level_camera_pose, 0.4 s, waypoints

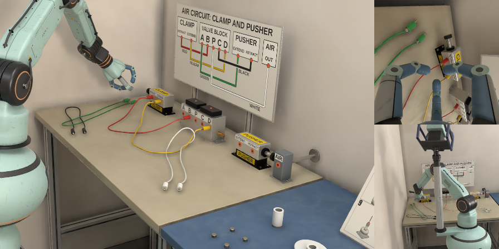R -203 573 2008, 57 72 39, 82 -47 -33, 28, tips 0 -22 133, 19 11 133, -19 11 133. Base. Camera 671, 2 34 94, 100 -4 0
R449643752557572539582453467028t500500500i500500500m500500500 B500500500

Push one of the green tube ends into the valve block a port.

R445651762536580548593468483028
